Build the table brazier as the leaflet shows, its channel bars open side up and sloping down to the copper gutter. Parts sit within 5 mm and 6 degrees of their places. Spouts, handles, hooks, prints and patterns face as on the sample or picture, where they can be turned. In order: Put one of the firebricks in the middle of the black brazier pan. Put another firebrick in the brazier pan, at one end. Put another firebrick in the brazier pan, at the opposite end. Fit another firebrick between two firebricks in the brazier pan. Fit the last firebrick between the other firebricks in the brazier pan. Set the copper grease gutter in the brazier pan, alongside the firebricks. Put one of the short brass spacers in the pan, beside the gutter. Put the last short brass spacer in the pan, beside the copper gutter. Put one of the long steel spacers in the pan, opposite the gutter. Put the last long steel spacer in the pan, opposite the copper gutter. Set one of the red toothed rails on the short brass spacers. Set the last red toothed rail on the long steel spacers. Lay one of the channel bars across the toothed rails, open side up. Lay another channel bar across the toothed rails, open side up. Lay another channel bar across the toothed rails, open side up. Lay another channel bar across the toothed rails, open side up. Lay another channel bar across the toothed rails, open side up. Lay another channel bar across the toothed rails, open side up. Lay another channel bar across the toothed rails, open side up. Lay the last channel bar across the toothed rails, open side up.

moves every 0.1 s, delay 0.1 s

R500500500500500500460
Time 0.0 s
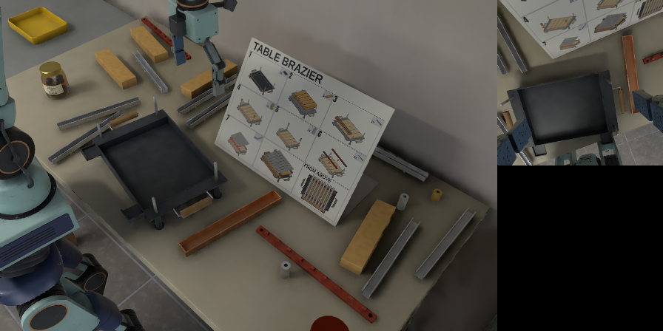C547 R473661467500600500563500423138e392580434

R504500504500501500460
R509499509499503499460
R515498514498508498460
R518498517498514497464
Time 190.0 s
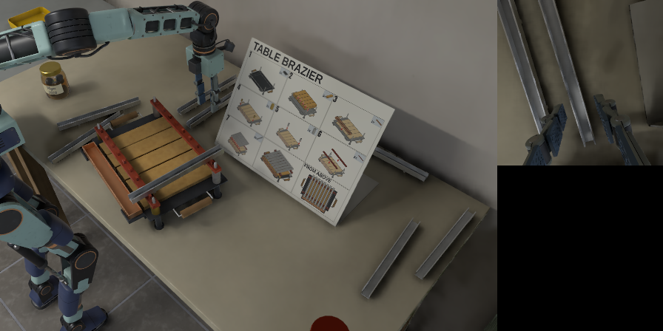C547 R471726528500600500574500433045e405636474

R508502512500499500500
R513505519
R516508523
R513512519
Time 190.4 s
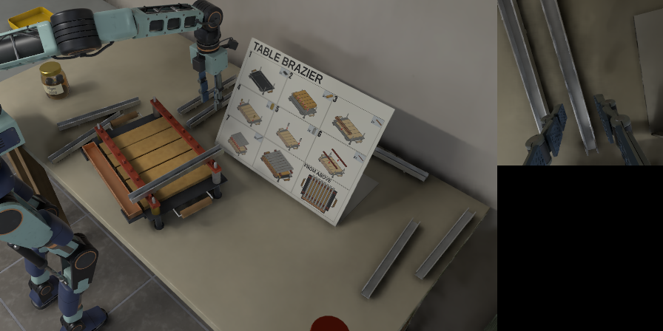C547 R474727531500600500575500433045e406640480

R508513511
R504512504
R502510502
R500506501
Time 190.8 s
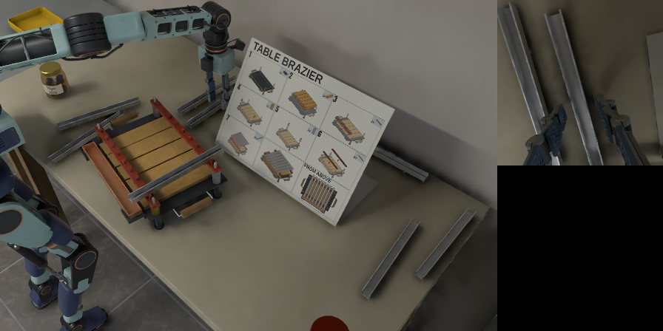C547 R479733538500600500575500433045e408647489

hold
hold
R500500500500500500465
R500500500
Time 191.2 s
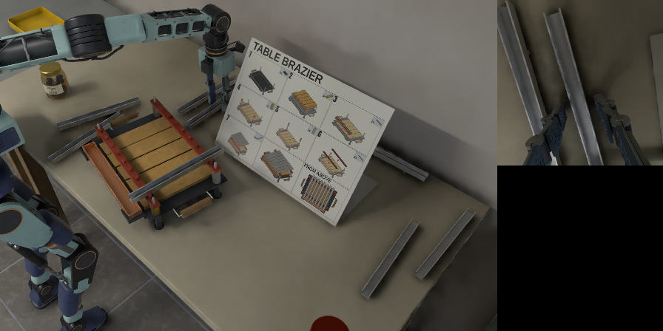C547 R479734538500600500575500433045e408648489

hold
hold
hold
hold
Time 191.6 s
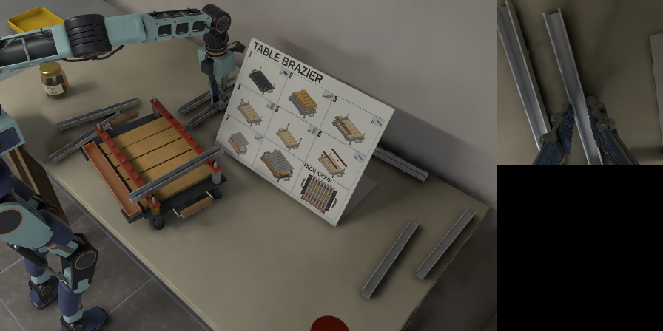C547 R479734538500600500575500433021e408648489

hold
hold
R500491500
R500481500
R499467498e497486496
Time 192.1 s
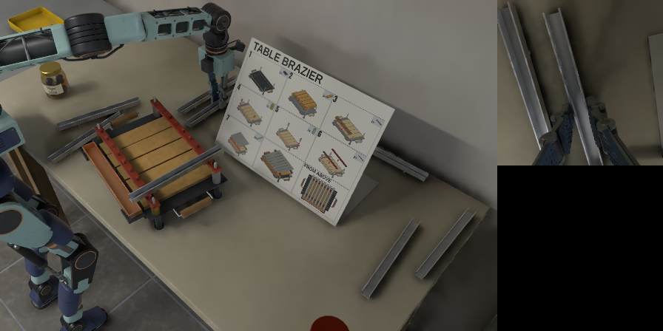C547 R479733538500600500575500433021e408647489

R497457496500501500500
R495450491501502499500
R491449487501503499500
R485453479501503500500
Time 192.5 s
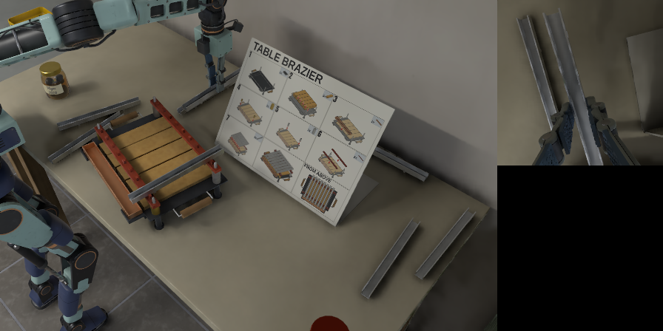C547 R477713536502600501573499432021e405638485

R480461472501503500500e484467465
R475473465501503500500e480469456
R471484459501504500500e477471454
R470494456501504500500e474474455
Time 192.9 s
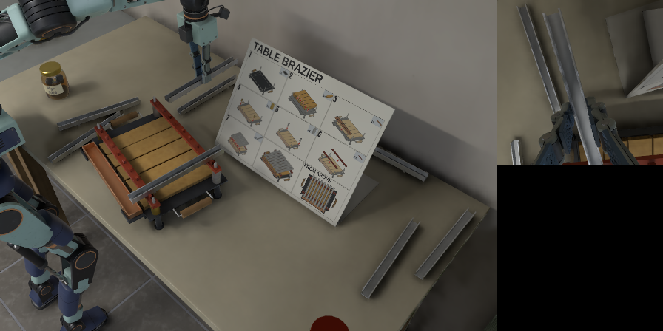C547 R467698522503600502570499429021e398622470

R471500453501503501500e471478457
R474501451501503501500e471482460
R479501449501504500500e471486464
R485502448501504500500e472490467
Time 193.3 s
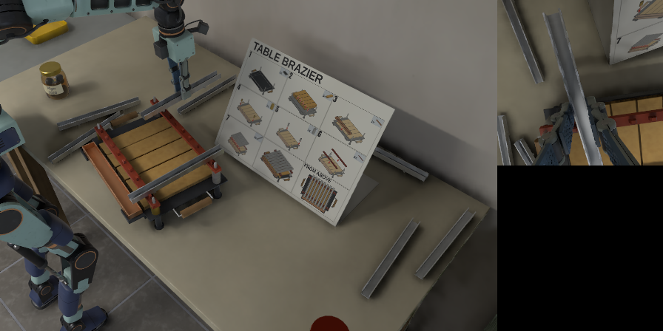C547 R455698502504600503566500425021e385611451

R489502447501503500500e475494470
R494501445500503500500e477498472
R498501445500503500500
R503501446501504500500
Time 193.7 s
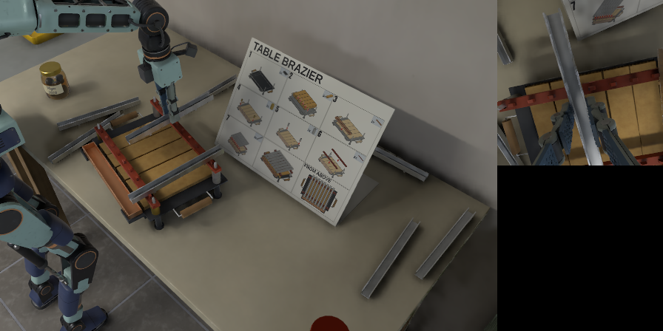C547 R451698478505600504562500422021e373608437

R505501446501504499500
R505503449
R504505454500502499500e493510482
R503508467
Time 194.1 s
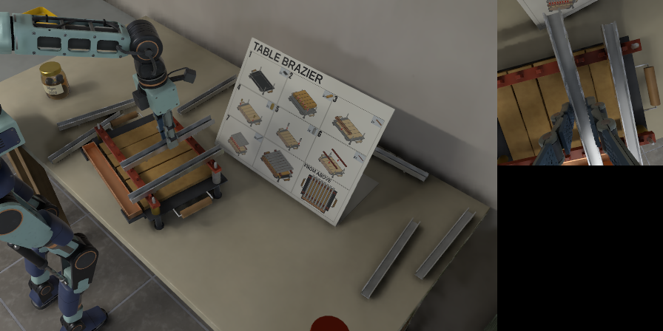C547 R452700456506600506559501419021e366610429

R502509482
R501507493
hold
hold
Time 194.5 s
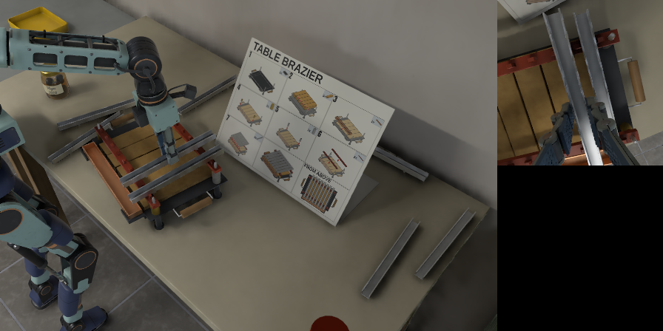C547 R453703448507600506558501418021e365614424

R500499500
hold
R500501500
R499503501
R499505501
